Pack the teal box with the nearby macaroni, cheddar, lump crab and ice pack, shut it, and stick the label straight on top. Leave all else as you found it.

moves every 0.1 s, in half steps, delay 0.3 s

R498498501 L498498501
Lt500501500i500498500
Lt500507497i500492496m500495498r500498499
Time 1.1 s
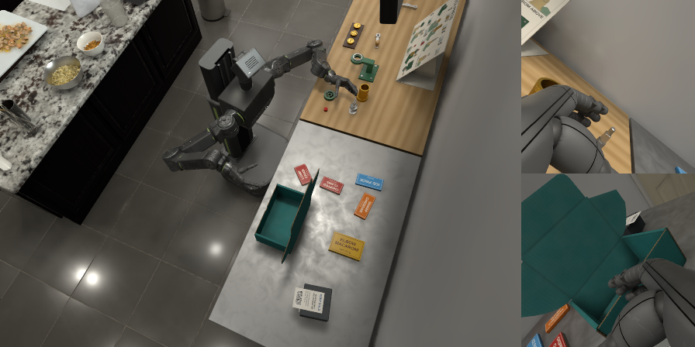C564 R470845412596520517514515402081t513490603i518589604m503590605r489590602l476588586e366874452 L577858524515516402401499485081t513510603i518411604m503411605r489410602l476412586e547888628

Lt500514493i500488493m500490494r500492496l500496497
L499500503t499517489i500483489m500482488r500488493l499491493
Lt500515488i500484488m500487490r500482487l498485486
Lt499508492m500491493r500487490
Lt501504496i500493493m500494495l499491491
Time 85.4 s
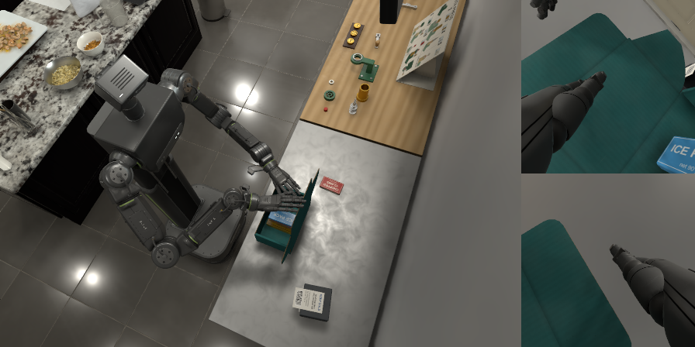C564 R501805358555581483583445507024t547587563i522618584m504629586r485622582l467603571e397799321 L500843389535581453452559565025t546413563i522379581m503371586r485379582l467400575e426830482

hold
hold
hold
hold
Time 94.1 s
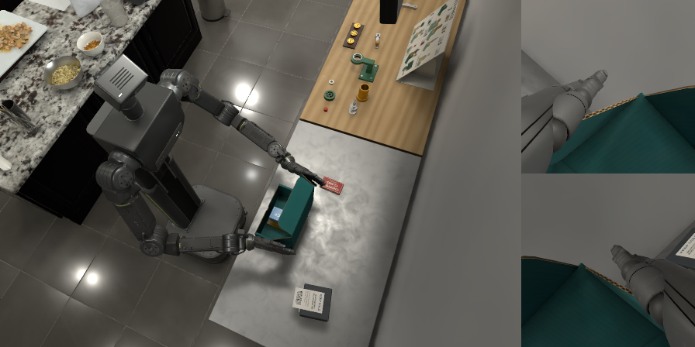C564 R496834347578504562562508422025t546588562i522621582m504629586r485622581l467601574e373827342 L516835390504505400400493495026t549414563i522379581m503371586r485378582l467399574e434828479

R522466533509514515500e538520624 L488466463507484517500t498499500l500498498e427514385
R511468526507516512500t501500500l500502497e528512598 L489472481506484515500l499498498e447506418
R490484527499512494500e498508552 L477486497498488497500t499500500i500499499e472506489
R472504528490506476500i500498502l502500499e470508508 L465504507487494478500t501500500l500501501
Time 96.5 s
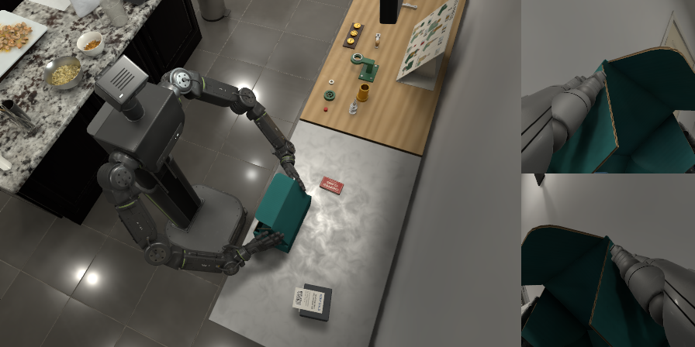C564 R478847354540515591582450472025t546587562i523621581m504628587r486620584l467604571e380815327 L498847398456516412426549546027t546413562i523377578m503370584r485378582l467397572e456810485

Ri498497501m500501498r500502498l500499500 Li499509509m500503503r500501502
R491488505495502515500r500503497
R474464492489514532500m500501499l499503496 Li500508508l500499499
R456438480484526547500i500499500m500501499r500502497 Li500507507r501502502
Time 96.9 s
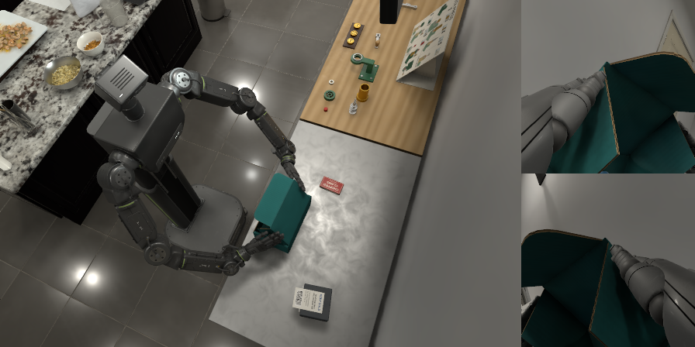C564 R478847354539515591582450473025t546587562i522620582m504628587r485621584l467601575e380815327 L498847398455516412426549546025t546413562i522379581m503372586r485380583l467397572e456810485

R447420478476530549500i501502499m500502497 Lm500498498r501499499
R451414487463528540500i501503498m500502497 Li498506506r500498497l499499498
R465410504435526524500i501503498m500502497r500501498 Li498504504m500498497
R478408518407524508500i501501499m500502498r500501498l500499501
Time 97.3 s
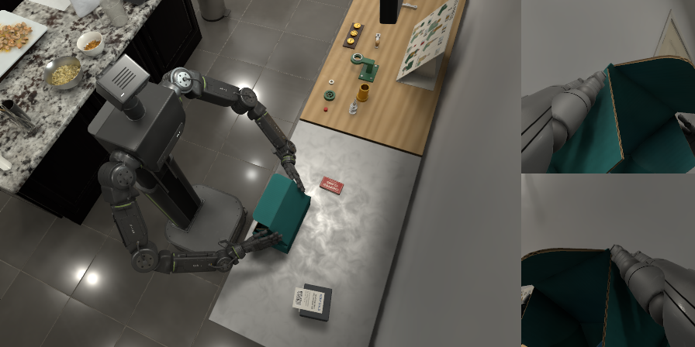C564 R475842353543528585587464468023t546587562i521617583m504629586r485622582l467601574e371811320 L498847398455516412426549547022t546413562i524383584m503374588r485381585l467397572e457810485

R485422530391520500500l500502498 Li498503503r500499499l500499499
R487444540388516499500 Li498502502
R493476571397514507500m500501498e573496501
R499500600411512515500m500500499l500500499 Li498501501l500499498
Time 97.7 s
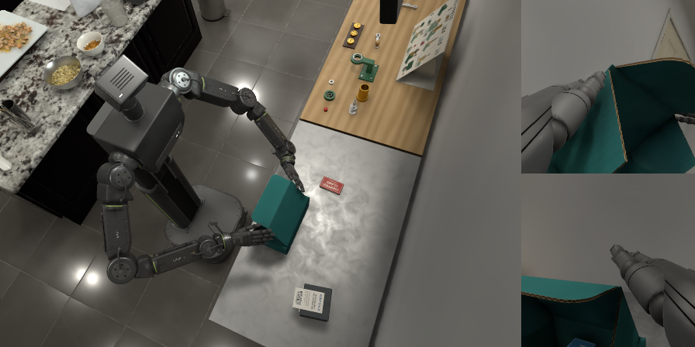C564 R469828352550563560587462468025t546587562i522620581m504629586r485620584l467601575e359796308 L498847398454516413427549548023t546413562i523384586m503372586r485379582l466398573e457810485

R501520620432510522500m500499500l500500499 Li498500501
R499532624452506524500m500499501 Li498500500
R489542611474504522500l500501499 Ll500499499
R481546593488502519500e562548558 Li499500500
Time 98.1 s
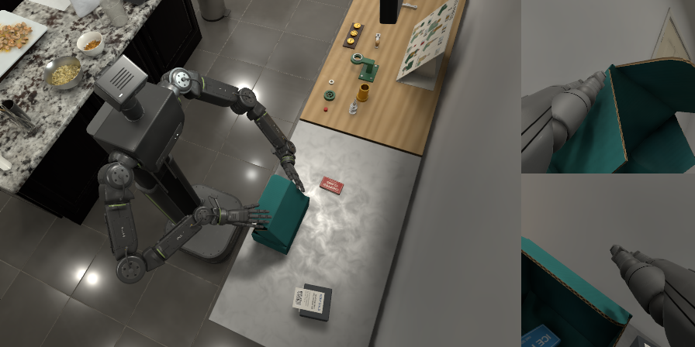C564 R468826365549587508587452488025t546587562i522620581m504630584r485620584l467602572e374796309 L498847398454517413427549548023t546413562i522382585m503371585r485378582l467397572e457809484

R479548563498500515500e535534540 L493496500501498497500i499499498
R483546538501500513500e517522525 L494492501503494493500l500499498
R489542516502500511500e505514513 L499472510516474479500i500499498
R492538507503500510500i500499501r500501498 L502448522528454465500i501499498
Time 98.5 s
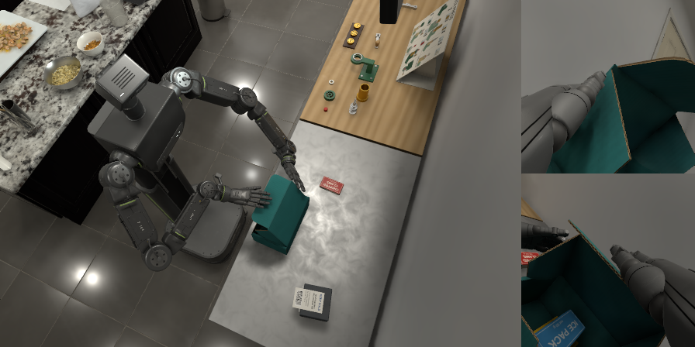C564 R466833381539592496591460492025t546587562i523620581m504629585r485620584l467603571e386805320 L498847398454517413427549548024t546413562i521381584m503371585r485378582l467396571e457809485

R495534503502500508500i500501500r501501498 L501430530541438455500i502498497l499499499
R495528503501500509500m500499501 L496422525549434453500i502497496
R496524500501500509500 L496430514556438462500
R496520498m501499502 L503444501560446476500l500499498
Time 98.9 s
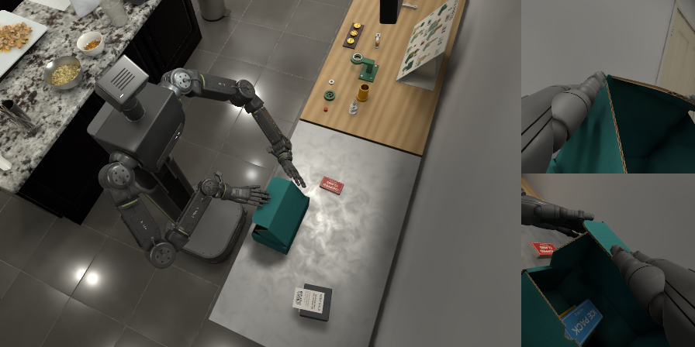C564 R465839383535594497593465492025t546587562i522620582m504630585r485621583l467603571e386807322 L499843400472530409426553540023t546413562i521382585m503371585r485378582l467397572e455808495

R496516498501498506500r501501498 L513462495561458489500
R496512500501498506500i500499500m501498503r501500498 L520474491563470500500
R497510502501500506500m500497503r501500498 L519484484573492510500l500499499
R495508503501500506500m500496504r500500497 L516492479585516522500l500499499
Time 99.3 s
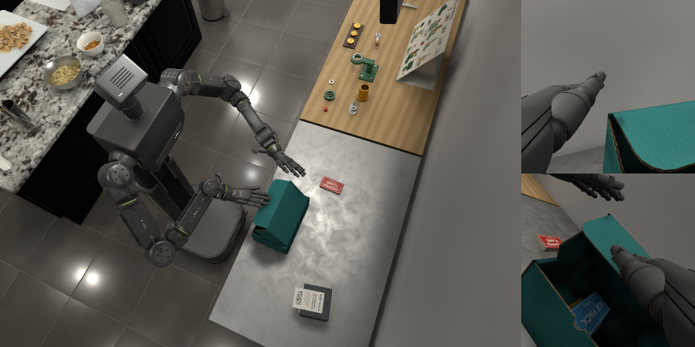C564 R464843383531595497595469491026t546587562i523621581m504631584r485622582l467603571e386808322 L500833402511560421424556532024t546413562i522382584m503371585r485378582l466396571e439815507

R495508503m500497503 L511500475590536535500
R493508504501500506500r500499499 L507508473583544546500l500499499
R492508502m500496504r500500499 L501522458567546558500
R490508503m501496505r500501500 L495544436550542568500i500501500
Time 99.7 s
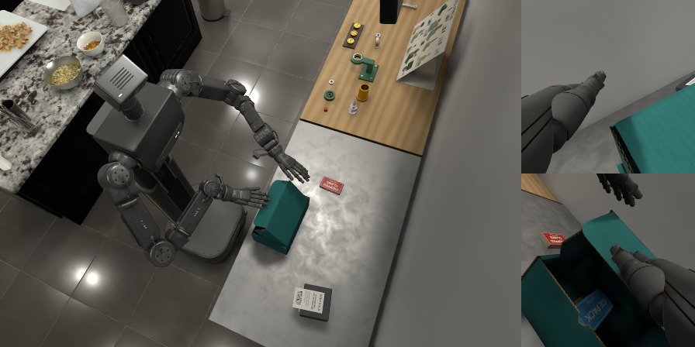C564 R463844383529596498595471492026t546587562i522620581m504630584r486622581l467603571e386808323 L503832400507588453420533549024t546413562i522382584m503371585r485378582l467396571e445814500

R490510503500500504500r499501501 L490564429533534567500
R490514503 L492578435518524554500
R490518503500500504500m501494507r500499502 L497582455509514534500i501496495
R490520506500500504500 L502580476
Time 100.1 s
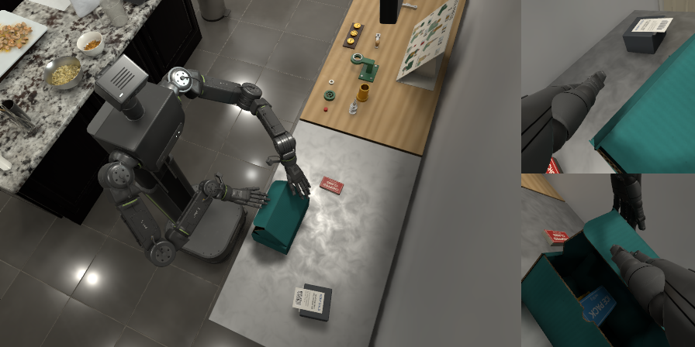C564 R462846384528596498596472491026t546587562i522620581m503631582r486622580l467603571e386809323 L503838393467594491433484572023t546413562i522383586m503371585r485378582l467396571e464801483

R490520506m500493508 L504568491
R490518506500500504500r499499501 L505554497
R493514504m500493507 L504536500
L503520501
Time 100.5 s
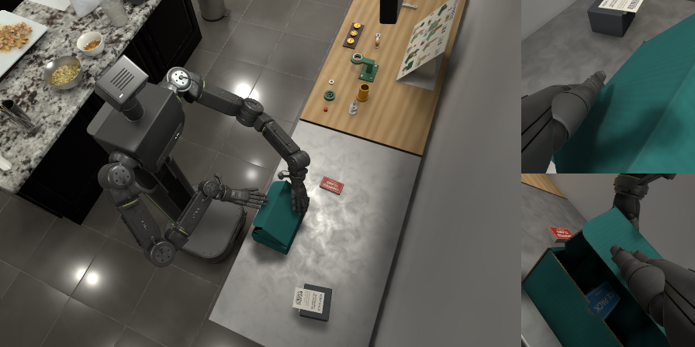C564 R460849384526596498596474491026t546587562i522620581m504630584r486622582l467603571e385810324 L502852386448585499445467577023t546413562i522382585m503371585r485378582l467396571e465800461

hold
Rr500500499 Li500498497
Rm499495505 Li499498497
Li499498496
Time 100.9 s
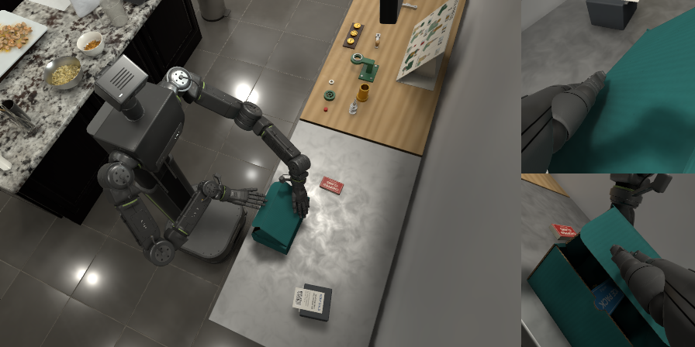C564 R459850385526597498596474492024t546587562i522620581m505627587r485621582l467603571e384811324 L503857385449586499444468577024t546413562i523381584m503371585r485378582l467396571e464801459

R501504497m499496505r500501500 L496500500i499498496
R498510492501500502500m498496504r500500501 L492500498499500498500i499498496
R496518489502498499500m498497503r500500501e492494491 L487502494497500495500i499498496
R495524487501498497500m498497503 L486504492495500491500i500498496
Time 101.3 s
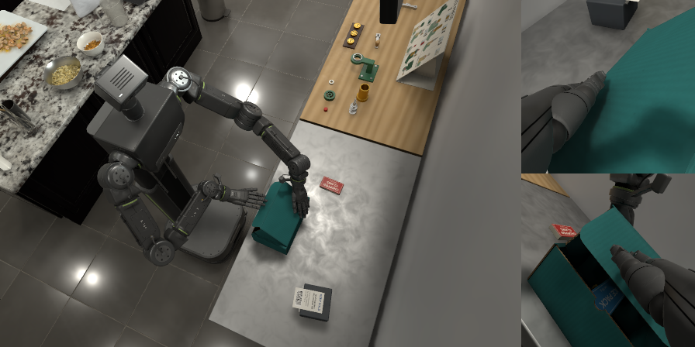C564 R459850385526597498596474492024t546587562i522620581m504627587r485622581l467603571e384811324 L503857385449586499444468576024t546413562i522381583m503371585r485378582l467396571e464801459

R495526487501500497500m497498503 L487508494495500487500i501499496
R498530489501502497500m496497503 L489510497493500483500
R500534493501502497500m495497504r500500499 L491514501491500480500i501499497
R502536496m494497504 L494514501487500478500i501500500
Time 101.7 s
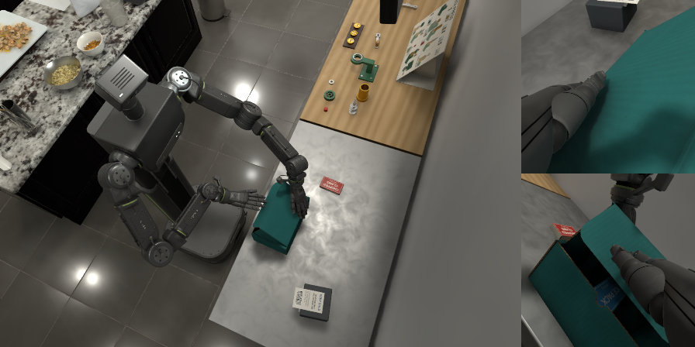C564 R459853384528596498596472493025t546587562i522620581m506628586r485622582l467603571e383810323 L502858384452588497443471577025t546413562i521379582m503371585r485378582l467396571e463802461

R501536497499500498500m495497503 L495518503486500476500i500499501
R497534499499502498500m496495505 L497518502485500471500t501500500i500501502
R496536500 L497520502485500471500i500501502
R494536501 L496520500485500471500t499500500
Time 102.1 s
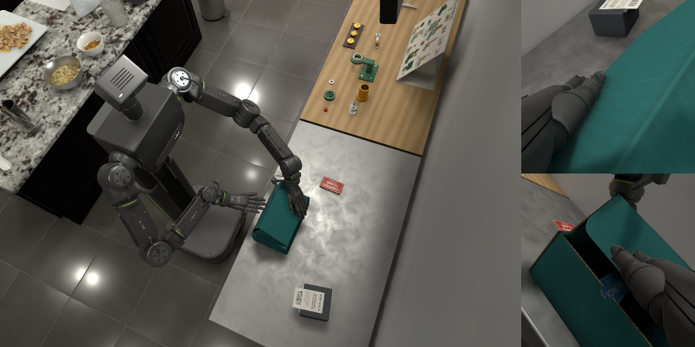C564 R459858383530595498595470493025t546587562i522620581m504629585r485621582l467603571e380812324 L501860384462592492440482578025t546413562i523378579m503371585r485378582l467396571e461806466

R494538501m497500499r500500501 L498520501485500471500
R493532504m498501497r500501500e498506508 L498520501485500471500i500501501
R490524506502500499500m501504495r500499501e499504505 L500520500485500471500t499500501
R483512510m503505495 L500520500485500471500t500500501
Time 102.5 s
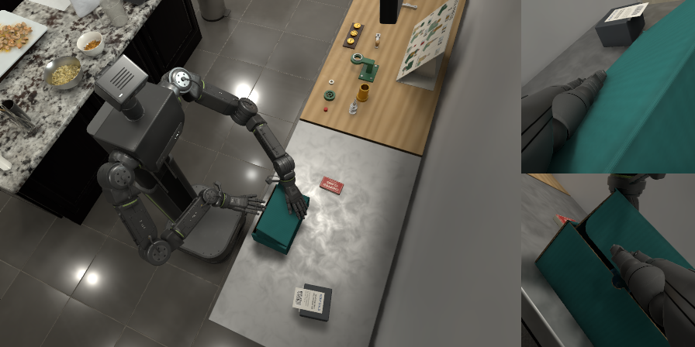C564 R458864383531595497595469493022t546587562i522620581m502623592r485622581l467603571e379814325 L501863384478596485439498579025t547413562i522379581m503371585r485378582l467396571e458810471

R477504509r499501499 L502520499484500470500
R474494495m502505494 L503522498482500466500
R471488475499498498500m501503496 L505524497480500466500t501500500
R462480444500496496500m500503496r500500499 L505524497480500466500
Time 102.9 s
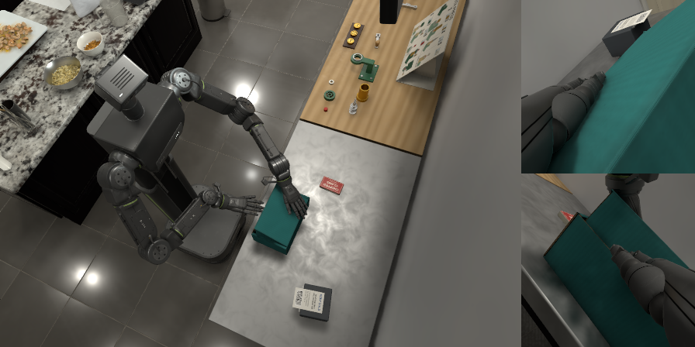C564 R456868384532595498595468492023t546587562i522620581m503626590r485621582l467603571e377816327 L502867383496597477440516578025t546413563i522379581m503371585r485378582l467396571e453814475

R451474413499494494500m500503496r500499500 L505522497482500466500
R435466383499494491500e409420417 L505518497484500470500t501500500
R430464374498492489500r500499500e402406421 L503518498486500473500
R448472408r500499500 L503514498487498478500
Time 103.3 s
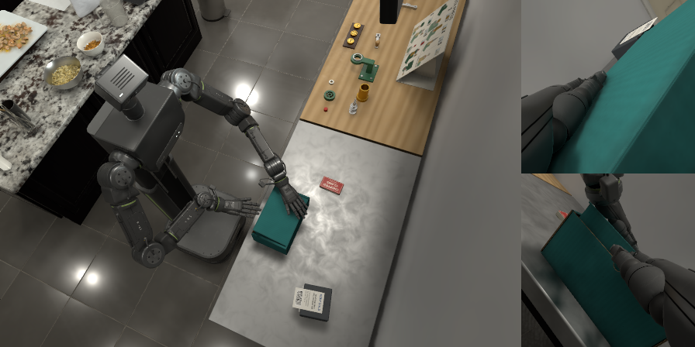C564 R451866379533594498594467493024t546587562i522620581m504627589r485621583l467603571e373814323 L504870383512594468444533576025t547413563i522380581m503371585r485378582l467396571e449818477

R471484452r500503496 L502508499490498483500
L500498500495498491500t499499500
R499498498 L499486503500498500500
L501472506501500506500
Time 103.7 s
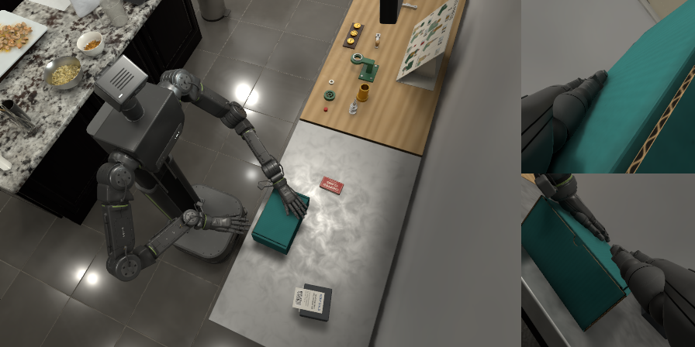C564 R442860360538593499593462497024t546587562i522620581m504627588r485617587l467603571e357799309 L505872382526588461451547573025t548413563i522380581m503371585r485378582l467396571e444822476

L505456513502504508500
Rr500499500 L515442533503512510500
Rr500502497 L524436553504518511500
L531440563504520511500
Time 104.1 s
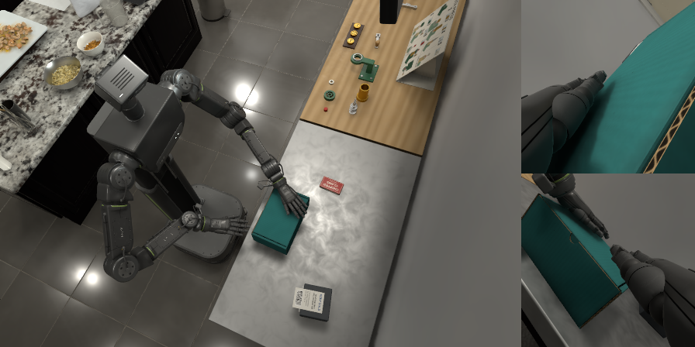C564 R442860359538593499593462497024t546587562i522620581m504627588r485619585l467603571e357798309 L506868382524589462450546574025t547413562i522380581m503371585r485378582l467396571e445821477

L528452563504518511500
L519468544
hold
hold
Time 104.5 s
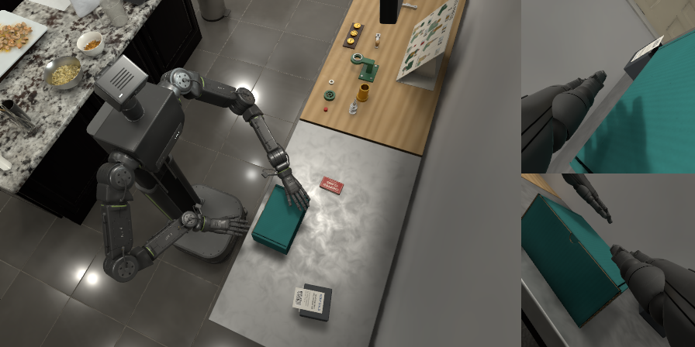C564 R442860360538593499593462497024t546587562i522620581m504627588r486619586l467603571e357799309 L509859391515591462456541580025t547413562i522380581m503371585r485378582l467396571e458807488

hold
hold
hold
hold
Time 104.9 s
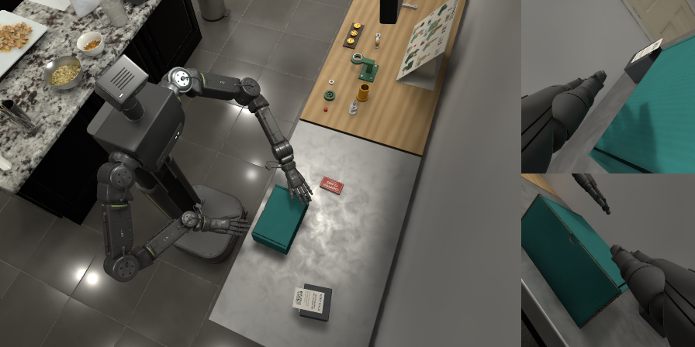C564 R442860360538593499593462497024t546587562i522620581m504627588r486619585l467603571e357799309 L510857393513592462457540581025t547413562i522380581m503371585r485378582l467396571e461802491

hold
R499500498
hold
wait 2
Rm499500500
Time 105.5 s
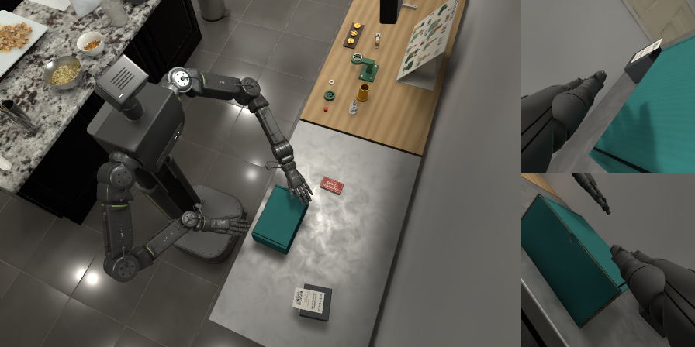C564 R442861359538593499593462497024t546587562i522620581m504627588r486619585l467603571e357798309 L510857393513592462457540581025t547413562i522380581m503371585r485378582l467396571e462802491

Rt504498501i500499502m500499500
Rt517482511i499491510m500496504r500493506l500498502
Rt517457527i498481517m501485510r502456517l502482513
Rt497434538i498474519m501473513r505424498l510446511
Rt460422533i499482513m501472511r506425466l514433486
Rt454439518i499485508m501481505r503457455l511450467
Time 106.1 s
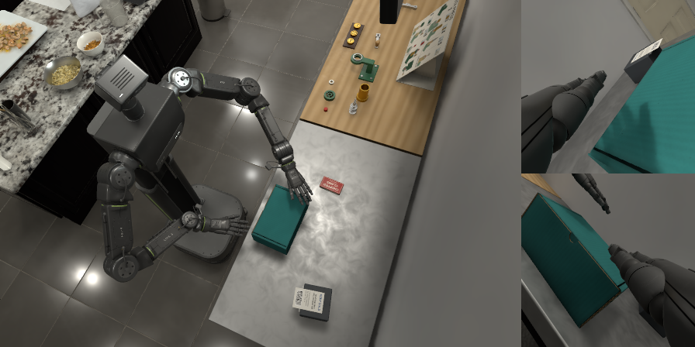C564 R442861359538593499593462497025t552584564i522619584m504624591r486618587l467603572e357798309 L511857393513592462457540581025t547413562i522380581m503371585r485378582l467396571e462801491

Rt462463503m501489501l508480470
Rt482484497l504498484
R498498501t491498499m500497500r500500495
R505488492500502496500t496507500i500494501m500494500
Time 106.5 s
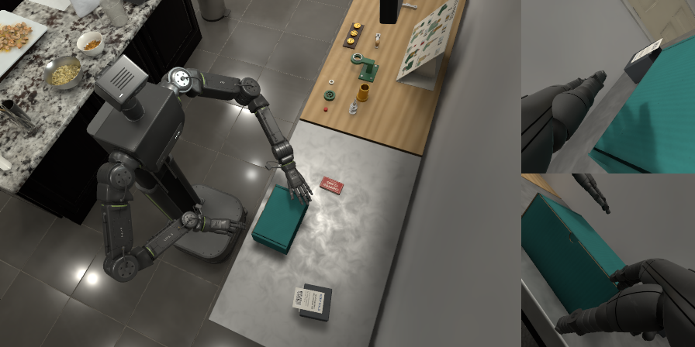C564 R442861359538593499593462497077t532505606i520594602m505595605r491534568l478535567e357798309 L511857393513592462457540581025t547413562i522380581m503371585r485378582l467396571e462802491

R515474477499504491500t498514501i500489501m500488500
R530456457498506485500t499514500i500487500m500488500
R542440438499506479500t500512500i500489500m500488500
R554428422498508473500t500512500i500489500m500488500
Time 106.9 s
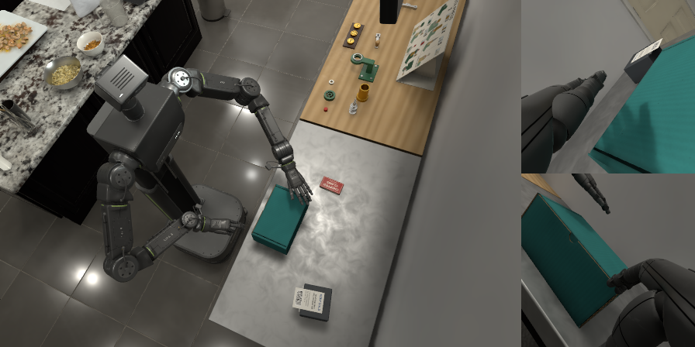C564 R443860359539592499592461497078t513496604i520585605m505587605r491534556l482533551e356798309 L511857393513592462457540581025t547413562i522380581m503371585r485378582l467396571e462802491

R559420411497508472500i500488500m500488500
R563416407495508468500t500507500i500488500m500488500
R564416404494508466500t500504500i500495500m500495500e501472486
R561416403496506465500t500503500i500496500m500495500
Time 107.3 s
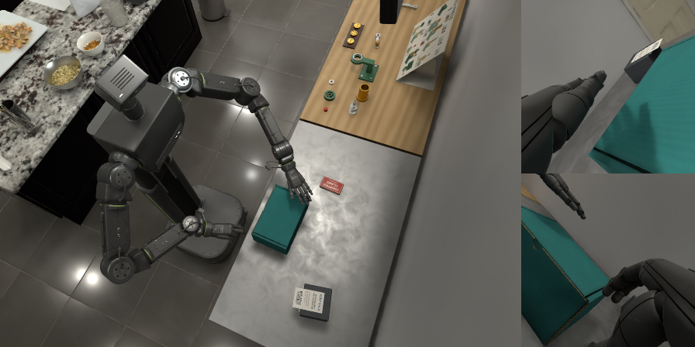C564 R450850348549587497587451494047t513511605i520570605m505571605r491534556l482533551e355793306 L510857393513592462457540581025t547413562i522380581m503371585r485378582l467396571e462801491

R561416403496506465500t500500499i500499500m500499500
R561416403496508465500t501509498i500493499m500494499r500500499l500500498
R563416402493510465500t500501500i500499500m500499500r501500500l500500499
R560420409494510466500t500508499i500496499m500496499r500500499
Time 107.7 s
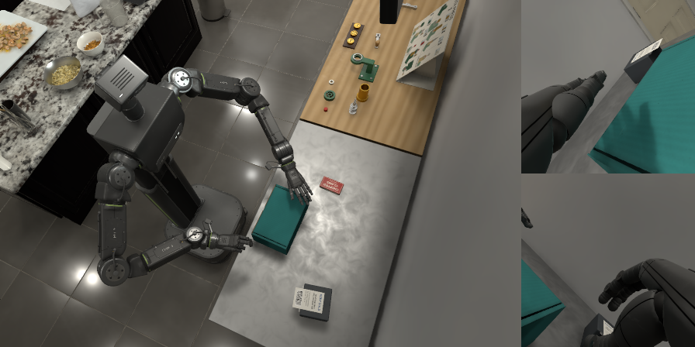C564 R462836332564576493576435491033t513516605i520562605m505562605r491534556l482533551e355789304 L511857393513592462457540581025t547413562i522380581m503371585r485378582l467396571e462802491

R557428415493510469500t499497501i500503500m500502500r500500501
R546440429495510475500e530508503
R535452445495510480500m500502501e527506503
R521468464
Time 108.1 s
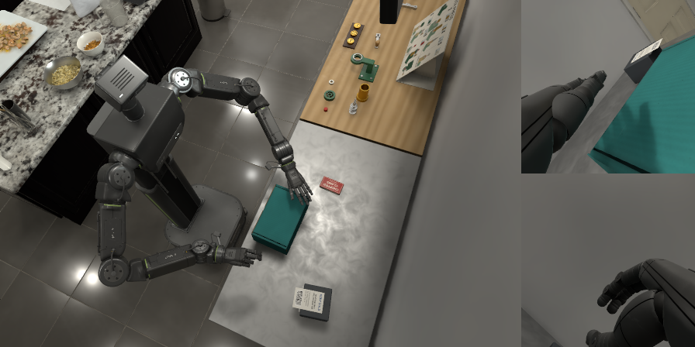C564 R474822316577562488562422490024t513522604i520558605m505559605r492534555l482533549e357790304 L510857393513592462457540581025t547413562i522380581m503371585r485378582l467396571e462802491

R510482482
L497498502
hold
hold
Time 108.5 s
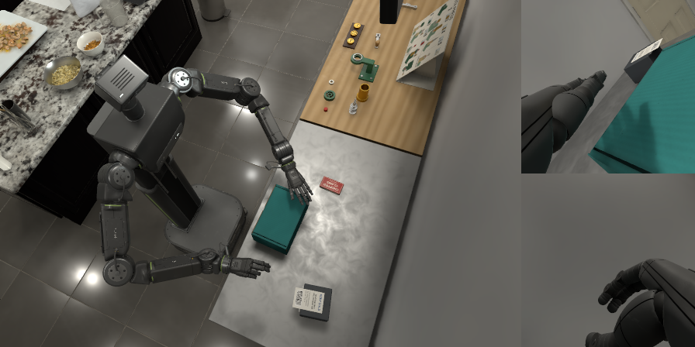C564 R480815307582554483553416489030t512518604i520561605m505561605r492534556l482533550e360790305 L511857393513592462457540581025t547413562i522380581m503371585r485378582l467396571e462802491

hold
R498502504
R498506504e503510501 Le507498500
R498512504e503518501 Le508504502
R498518501e503524501 L498496501e508512505
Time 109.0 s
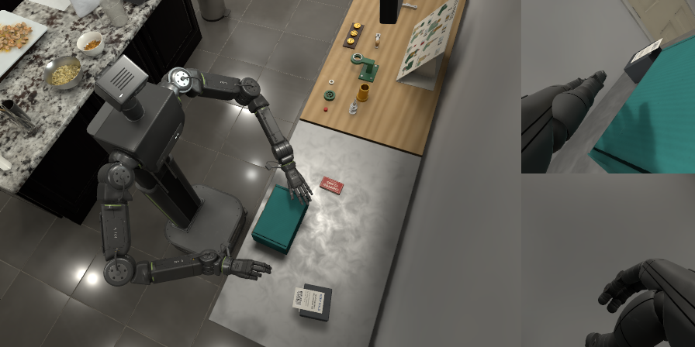C564 R480814306583553483552415489030t512518604i520561605m505561605r492534556l482533550e361790305 L510857393513592462457540581025t547413562i522380581m503371585r485378582l467396571e462802491

R498524501e503528501 Le504520507
R498530501e504534500 Le502524508
R499536503e504540500 Le503528510
R499542503e503546501 Le503532510
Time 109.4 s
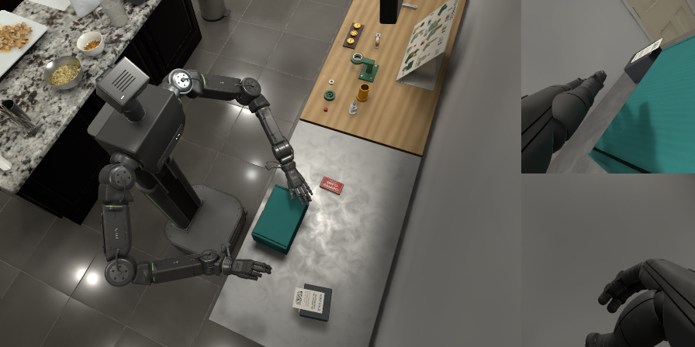C564 R480817306583553483552415489030t512518604i520561605m505561605r492534556l482533550e361793305 L511857393513592462457540581025t547413562i522380581m503371585r485378582l467396571e462803492

R499546503e503550501 Le506534510
R498550501e503552501 Le506536510
R497552502e503554501 Le508536509
R497552502e503556501 Le508536509
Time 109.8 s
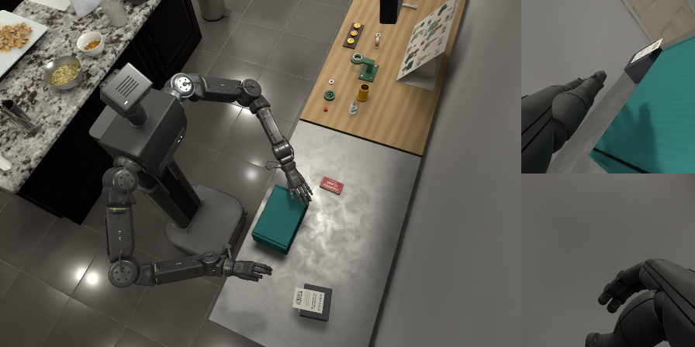C564 R481824306583553483552415489030t512518604i520561605m505561605r492534556l482533550e361800305 L511857393513592462457540581025t547413562i522380581m503371585r485378582l467396571e463808494

R497554502e503558501 Le510536508
R498556501e503560501 Le510536508
R498556501e503560501 Le509536507
R499554503e504558502 Le509536504
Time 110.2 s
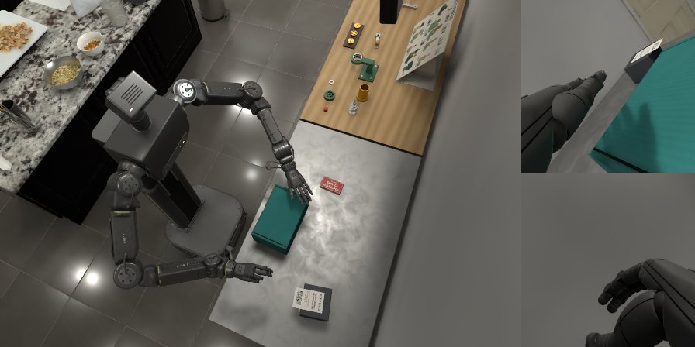C564 R480833306583553483552415489030t512518604i520561605m505561605r492534556l482533550e361809305 L510857393513592462457540581025t547413562i522380581m503371585r485378582l467396571e464815496

R499552503e503556501 Le509534504
R499548503e504554500 Le509534504
R498546501e503550501 Le508532502
R498542501e503546501 Le508528502
